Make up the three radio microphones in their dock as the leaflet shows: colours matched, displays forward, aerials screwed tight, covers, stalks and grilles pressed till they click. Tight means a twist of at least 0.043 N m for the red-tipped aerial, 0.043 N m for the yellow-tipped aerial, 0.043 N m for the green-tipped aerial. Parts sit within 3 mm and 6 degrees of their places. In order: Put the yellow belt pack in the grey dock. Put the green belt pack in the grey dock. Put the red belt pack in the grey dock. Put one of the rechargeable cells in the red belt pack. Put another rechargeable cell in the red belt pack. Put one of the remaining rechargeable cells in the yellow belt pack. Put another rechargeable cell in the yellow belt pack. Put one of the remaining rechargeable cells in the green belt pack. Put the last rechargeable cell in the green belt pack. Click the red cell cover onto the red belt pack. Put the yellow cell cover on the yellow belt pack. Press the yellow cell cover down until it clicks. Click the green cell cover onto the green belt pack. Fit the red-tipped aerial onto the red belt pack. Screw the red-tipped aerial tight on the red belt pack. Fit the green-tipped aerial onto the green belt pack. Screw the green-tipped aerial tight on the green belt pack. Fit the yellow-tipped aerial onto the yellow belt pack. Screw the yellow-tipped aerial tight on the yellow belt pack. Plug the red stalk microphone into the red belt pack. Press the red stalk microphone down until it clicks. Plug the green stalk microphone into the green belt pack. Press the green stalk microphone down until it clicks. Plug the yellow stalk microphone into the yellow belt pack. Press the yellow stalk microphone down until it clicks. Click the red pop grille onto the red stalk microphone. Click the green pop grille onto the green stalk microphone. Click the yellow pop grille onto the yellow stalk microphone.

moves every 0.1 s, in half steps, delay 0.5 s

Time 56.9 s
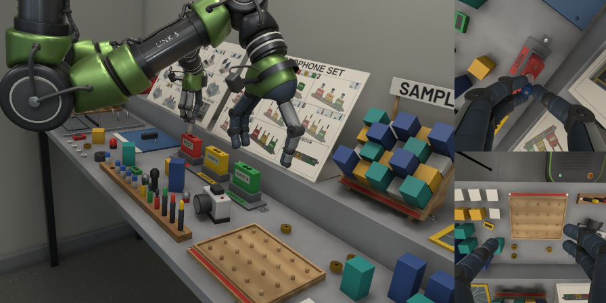C521 R518558401500600500431500573083t500450645i512550647m488550647e431541395 L477590543498600496543505590002t500509645i512489646m488491647e393539494

hold
hold
hold
hold
L496502499
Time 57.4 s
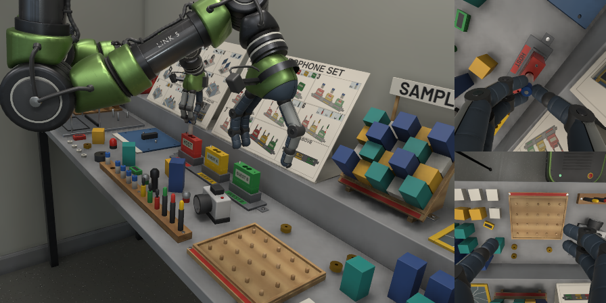C521 R518558401500600500431500573083t500450645i512550647m488550647e431541395 L478591543497600493543507590002t500509645i512489646m488491647e394539494

L496504499
L496504499
L498504500
L498506498
L498506498
L498508500
L498510500
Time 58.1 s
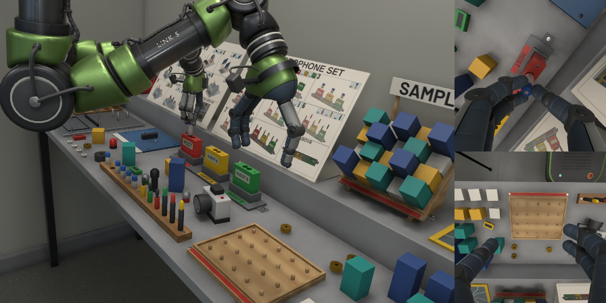C521 R518558401500600500431500573083t500450645i512550647m488550647e431541395 L478592542497600493543507590002t500509645i512489646m488491647e393539494

L498512500
L498512500
L498514500
L498514500
L498514500
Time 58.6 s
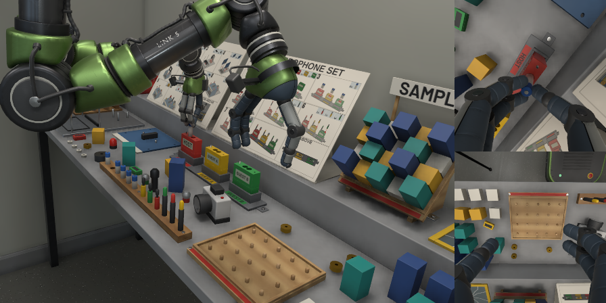C521 R518558401500600500431500573083t500450645i512550647m488550647e431541395 L478593542497600493543507590002t500509645i512489646m488491647e393539494

L498512500
L498512500
L498514500
L498514500
L498514500
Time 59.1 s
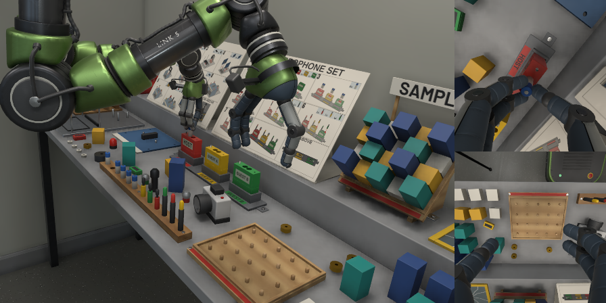C521 R518558401500600500431500573083t500450645i512550647m488550647e431541395 L478596542497600493543507590002t500509645i512489646m488491647e393539494

L498512498
L498512498
hold
L498498500
hold
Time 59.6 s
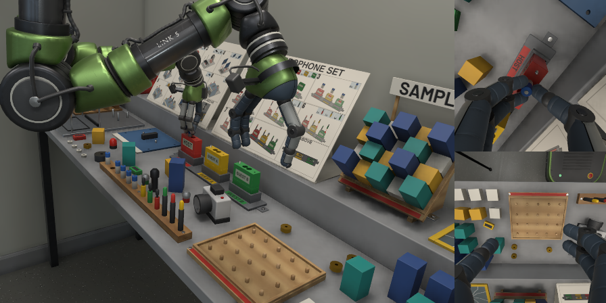C521 R518558401500600500431500573083t500450645i512550647m488550647e431541395 L478599542497600493543507590002t500509645i512489646m488491647e393539494

L498498500
hold
hold
hold
Lt500497499i500504498m500502499
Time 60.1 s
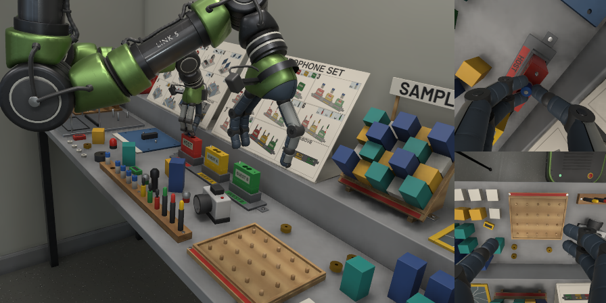C521 R518558401500600500431500573083t500450645i512550647m488550647e431541395 L478600542497600493543507590002t500509645i512489646m488491647e394539494

Lt500499500i500501500m500501500
Lt500501500i500499500m500499500
Lt500503500i500497500m500497500
Lt500504500i500496500m500496500
Lt500508500i500494500m500493500
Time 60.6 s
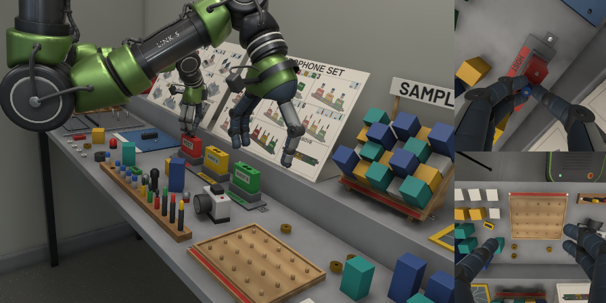C521 R518558401500600500431500573083t500450645i512550647m488550647e431541395 L478600542497600493543507590002t500509645i512489646m488491647e393539494

Lt500509500i500494500m500493500
Li500498500m500495500
Lt500502500m500498500
hold
L496492497
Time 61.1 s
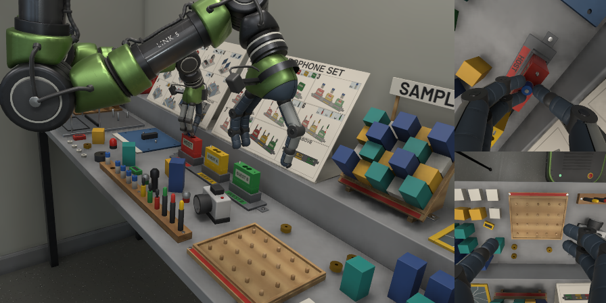C521 R518558401500600500431500573083t500450645i512550647m488550647e431541395 L478600542497600493543507590011t500514645i512484647m488487647e393539494

L494478497
L481464491
L452456479
L422458465502500500500
L396474453
L380490447
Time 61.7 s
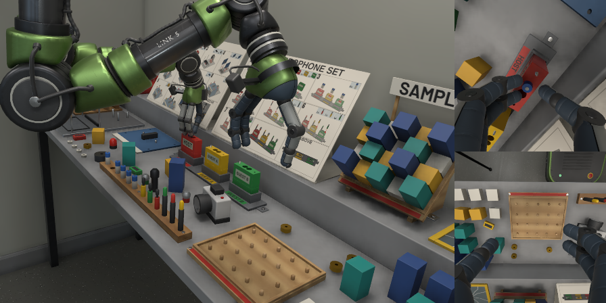C521 R518558401500600500431500573083t500450645i512550647m488550647e431541395 L478600542497600493543507590020t500519645i512482647m488482647e393539494

L375504444
L375510444502502500500
L375514444
L375516444
L375518444
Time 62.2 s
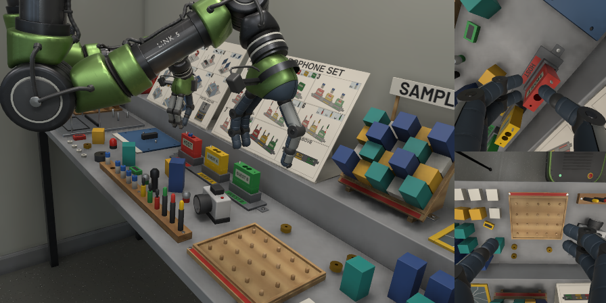C521 R518558401500600500431500573083t500450645i512550647m488550647e431541395 L465593537498600494543506590020t500519645i512482647m488482647e378541487

L380524447502500500500
L390540450
L409552459
L439556473
L468548485
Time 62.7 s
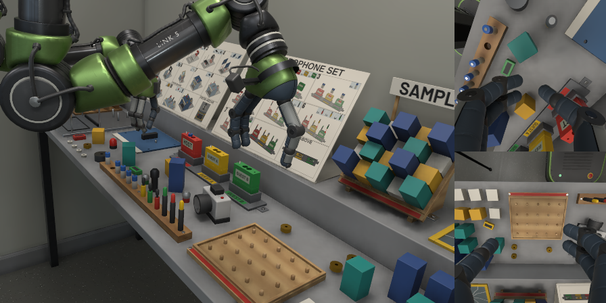C521 R518558401500600500431500573083t500450645i512550647m488550647e431541395 L440595525498600495544505590020t500519645i512482647m488482647e352538475

L489532494
hold
hold
hold
hold
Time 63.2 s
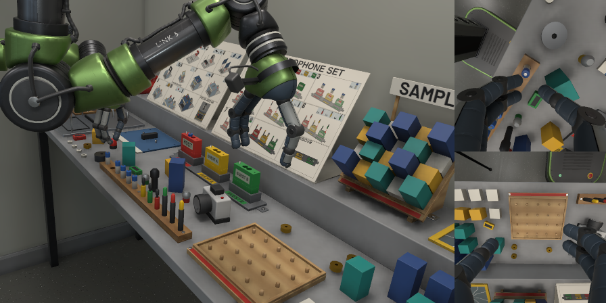C521 R518558400500600500431500573083t500450645i512550647m488550647e431541395 L421604516498600496544504590020t500519645i512482647m488482647e337532469

L498510500t500501500i500499500m500499500
L500522500
L500532502500500498500
L500534502
L500526500
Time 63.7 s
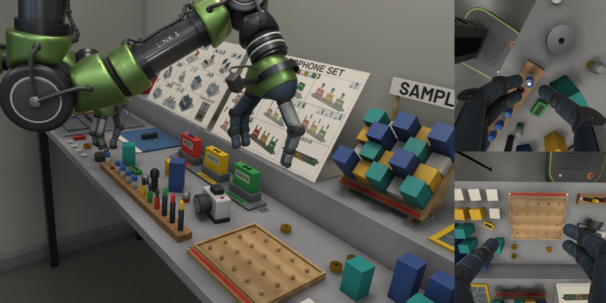C521 R518558401500600500431500573083t500450645i512550647m488550647e431541395 L420607516498600496544504590020t500519645i512482647m488482647e336532469

L500514500
hold
hold
hold
Lt500495500i500505500m500505500
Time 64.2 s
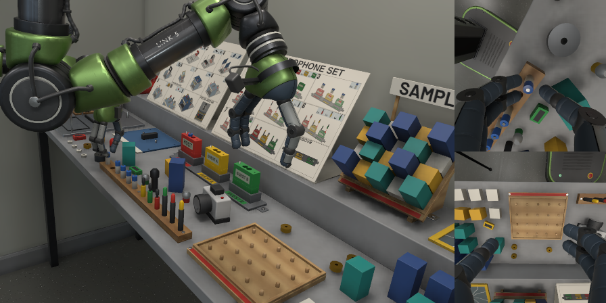C521 R518558401500600500431500573083t500450645i512550647m488550647e431541395 L420612516498600496544504590022t500520645i512481647m488481647e337532469

hold
Lt500495500i500505500m500506500
Lt500495500i500505500m500506500
Lt500495500i500505500m500506500
Lt500495500i500505500m500506500
Lt500498500i500505500m500506500
Lt500498499i500502499m500502499
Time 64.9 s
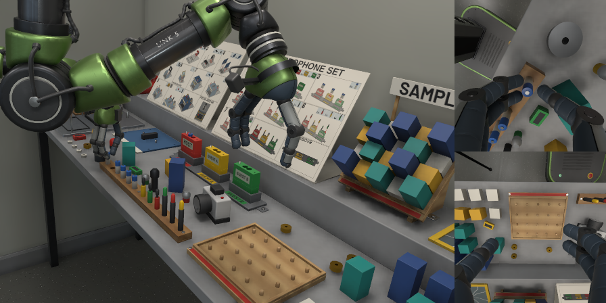C521 R518558401500600500431500573083t500450645i512550647m488550647e431541395 L420613516498600496544504590014t500516645i512485647m488485647e338532469

Lt500495497i500504497m500504497
Lt500493497i500504498
Lm500505498
Li500505499
Li500506498
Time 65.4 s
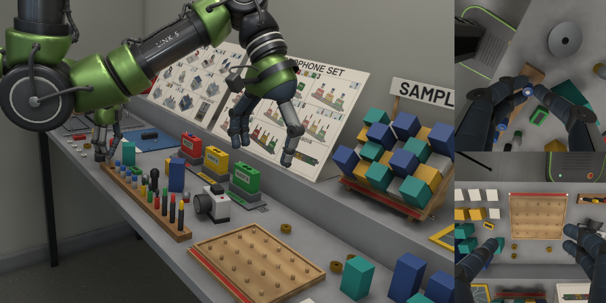C521 R518558401500600500431500573083t500450645i512550647m488550647e431541395 L420613516498600496544504590004t500512646i512490647m488491648e338532469

hold
hold
L500482500
L500464500
L502432500
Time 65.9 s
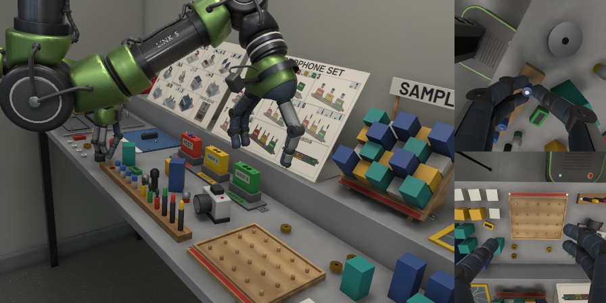C521 R518558401500600500431500573083t500450645i512550647m488550647e431541395 L420613516498600496544504590003t500510645i512490647m488492646e338532469

L508408503
L525394510
L548396517
L577418527
L602442537
L615468542
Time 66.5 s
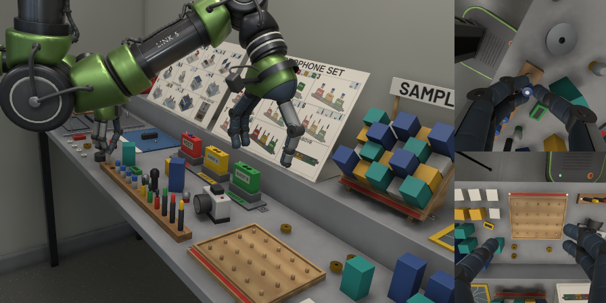C521 R518558401500600500431500573083t500450645i512550647m488550647e431541395 L421606516499600496544504590002t500511645i512490647m488492646e336532469

L623484546
L623492546
L625494546500498500500
L623494544
L623494544
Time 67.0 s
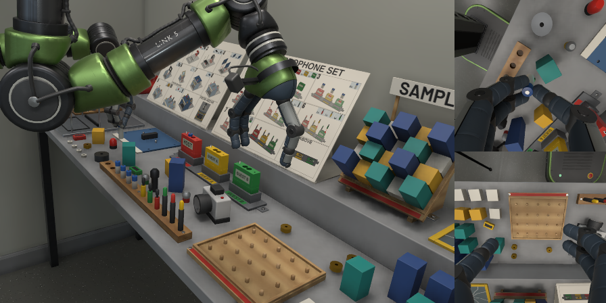C521 R518558401500600500431500573083t500450645i512550647m488550647e431541395 L434589521499600496544504590002t500511645i512490647m488492646e350538475

L619498543
L612502540
L586510532
L559514523
L531512512
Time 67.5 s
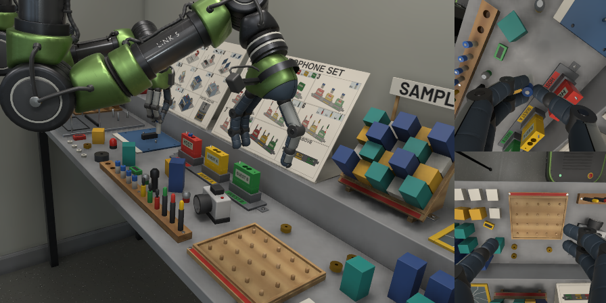C521 R518558401500600500431500573083t500450645i512550647m488550647e431541395 L457588530498600496543504590002t500511645i512490647m488492646e372541484

hold
hold
hold
hold
hold
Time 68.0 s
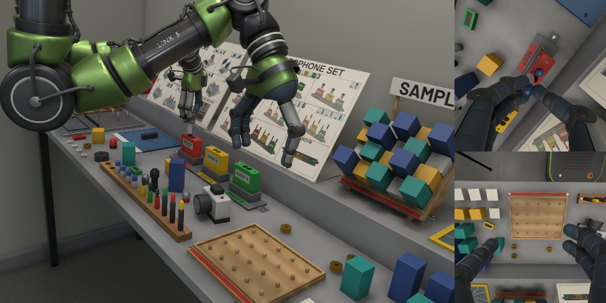C521 R519558401500600500431500573083t500450645i512550647m488550647e431541395 L479589538498600496543505590002t500511645i512490647m488492646e393539493

L500502500498500502500
L500504500495500503500
L498504500495500503500
L498504500
L496502499498500502500
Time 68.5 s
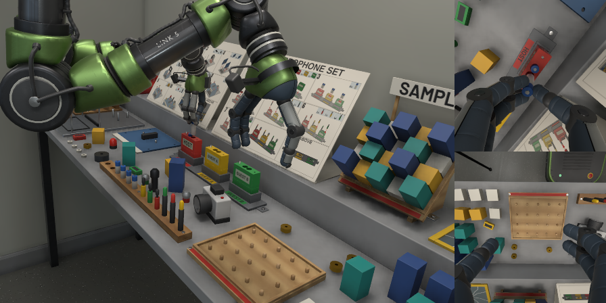C521 R518558401500600500431500573083t500450645i512550647m488550647e431541395 L480590539498600496543504590002t500511645i512490647m488492646e394539493

hold
L498500500
hold
hold
hold
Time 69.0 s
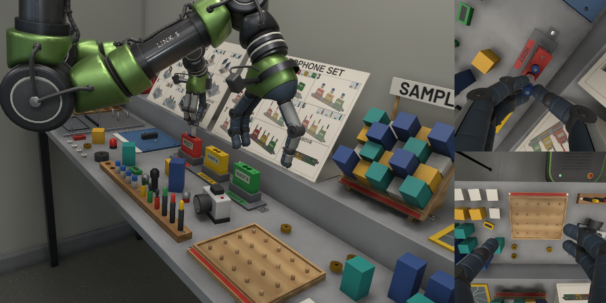C521 R518558401500600500431500573083t500450645i512550647m488550647e431541395 L480591539496600494543507590002t500511645i512490647m488492646e395539494

hold
L496502499
L496504497i500506497m500503499
L496506497
L498506500
L498506500
L498506500
L498510500
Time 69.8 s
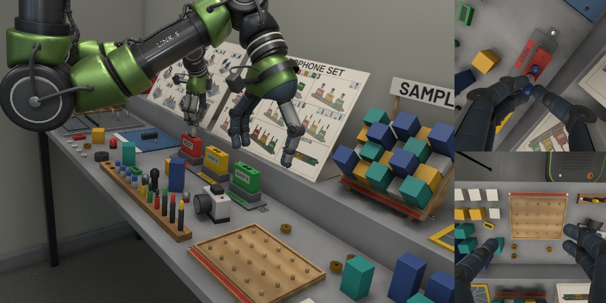C521 R518558401500600500431500573083t500450645i512550647m488550647e431541395 L480591539496600494543508590002t500511645i512490647m488492646e395539494

L498512500
L498514500
L498512500
L498512500
L498514500
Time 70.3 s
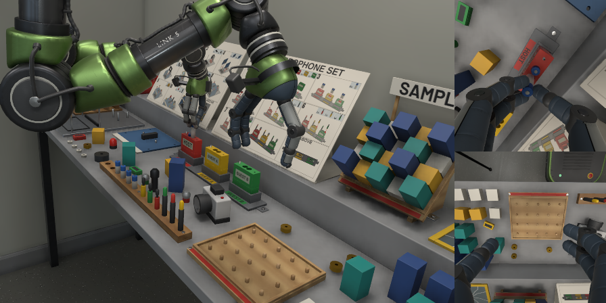C521 R518558401500600500431500573083t500450645i512550647m488550647e431541395 L480593539496600493543508590002t500511645i512490646m488492647e395539494

L498514500
L498514500
L498512500
L496512499
L496512499
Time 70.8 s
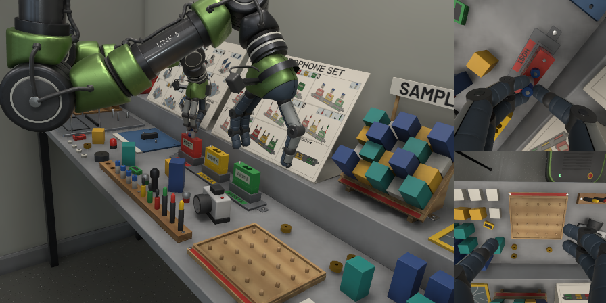C521 R518558401500600500431500573083t500450645i512550647m488550647e431541395 L480596539496600493543508590002t500511645i512490646m488492647e395539494

L498510500
L498506500
hold
hold
hold
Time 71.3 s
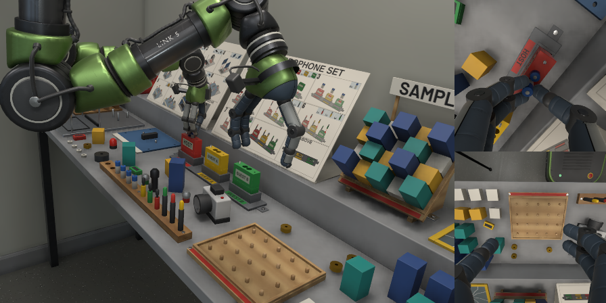C521 R518558401500600500431500573083t500450645i512550647m488550647e431541395 L480599539496600493543508590002t500511645i512490646m488492647e395539494

hold
Lt500496499i500504498m500502499
Lt500499500i500502500m500501500
Lt500501500i500499500m500499500
Lt500502500i500498500m500498500
Lt500503500i500497500m500496500
Lt500504500i500496500m500495500
Lt500507500i500493500m500491500
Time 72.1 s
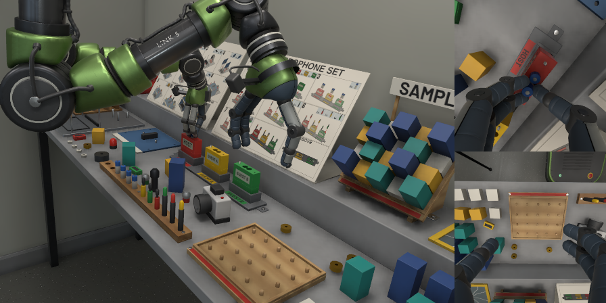C521 R518558401500600500431500573083t500450645i512550647m488550647e431541395 L480600539496600494543508590003t500511645i512490646m488492647e395539494

Lt500505500i500495500m500493500
Li500497500m500496500
hold
L498496498
L496484497
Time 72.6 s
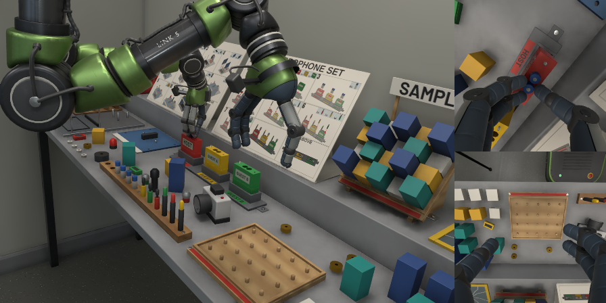C521 R518558401500600500431500573083t500450645i512550647m488550647e431541395 L480600539496600494543508590011t500515645i512486647m488487647e395539494

L489468492500502500500
L467456477500506500500
L441456457500510500500
L418470438500514498500
L403486428502516498500
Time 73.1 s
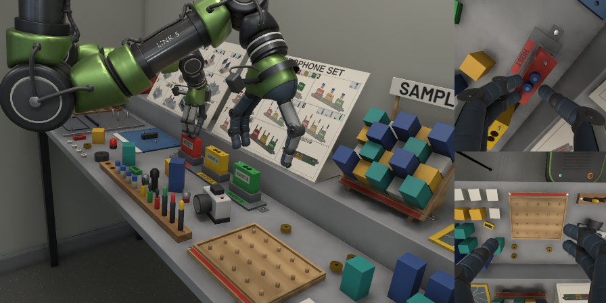C521 R518558401500600500431500573083t500450645i512550647m488550647e431541395 L480600539496600493543508590020t500519645i512482647m488482647e395539494

L394500422502518498500
L392508420502518498500
L392512420500518500500
L394514420500518500500
L394516422500518500500
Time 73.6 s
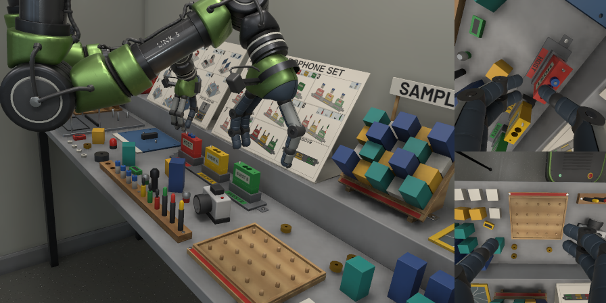C521 R518558401500600500431500573083t500450645i512550647m488550647e431541395 L471593532496600494548507587020t500519645i512482647m488482647e386541490

L394522422500518498500
L403538430500516498500
L416552438500514498500
L441556457
L467552475
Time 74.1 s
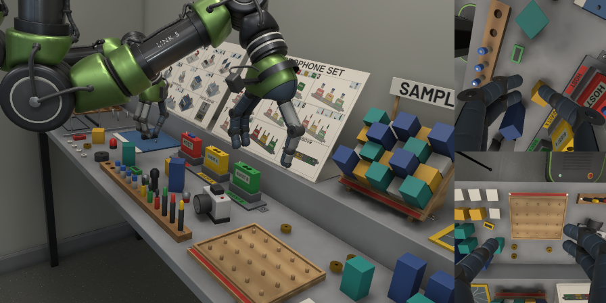C521 R518558401500600500431500573083t500450645i512550647m488550647e431541395 L447595513496600496560505580020t500519645i512482647m488482647e355539481

L485536490498502500500
hold
hold
hold
hold
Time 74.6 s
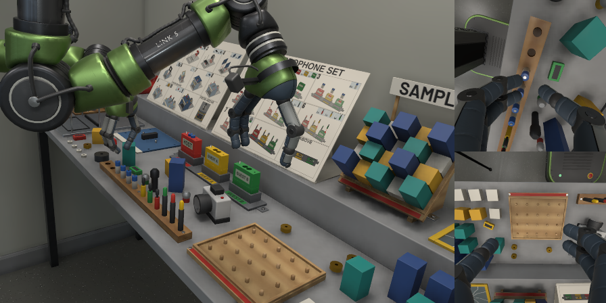C521 R518558401500600500431500573083t500450645i512550647m488550647e431541395 L432604502497600498567504574020t500519645i512482647m488482647e337534482

L500512500t500501500i500499500m500499500
L500524500
L502532500
L502532500
L500524500
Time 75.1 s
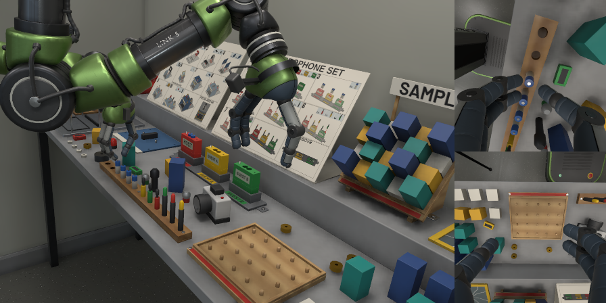C521 R518558401500600500431500573083t500450645i512550647m488550647e431541395 L432607502497600497567504574020t500519645i512482647m488482647e337533482

hold
hold
hold
hold
Lt500495500i500505500m500506500
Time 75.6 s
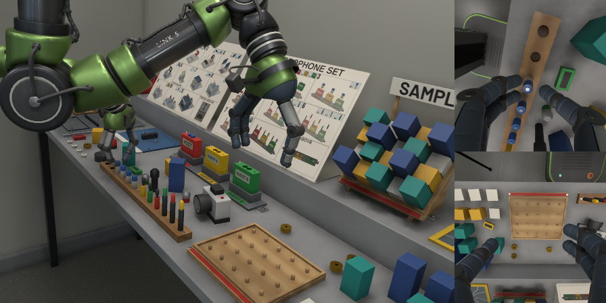C521 R518558401500600500431500573083t500450645i512550647m488550647e431541395 L432612502497600496567505574022t500520645i512481647m488481647e339534482

hold
Lt500495500i500505500m500506500
Lt500495500i500506500m500506500
Lt500495500i500505500m500506500
Lt500495500i500506500m500506500
Lt500499500i500506500m500503500
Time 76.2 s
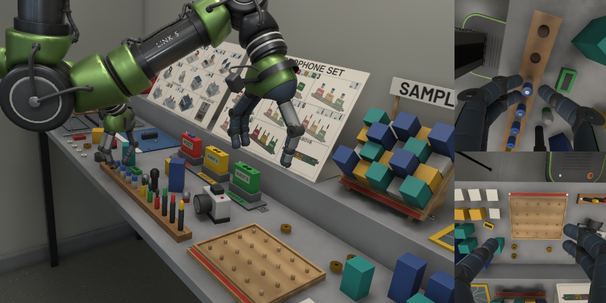C521 R518558401500600500431500573083t500450645i512550647m488550647e431541395 L432613502497600497567504574015t500517645i512484647m488485647e339534482

Lt500497498i500503498m500503498
Lt500494497i500504497m500505497
Lt500493497
Li500504498
hold
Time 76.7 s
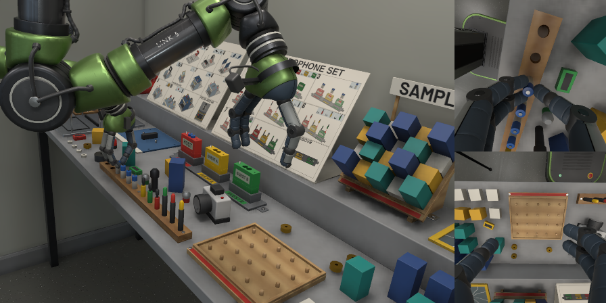C521 R518558401500600500431500573083t500450645i512550647m488550647e431541395 L432613502497600497567504574005t500512646i512490647m488491648e339534482

Li500505498
hold
hold
L498482500
L500462500
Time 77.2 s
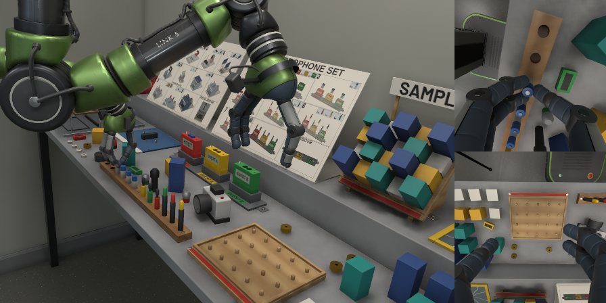C521 R518558401500600500431500573083t500450645i512550647m488550647e431541395 L432613502497600497567504574003t500511645i512490646m488492646e339534482

L502428500
L510404501500498500500
L534392505500496500500
L561396511500492500500
L593420517500488500500
L614446522500486502500
L628472526500484502500
L634486527500484500500
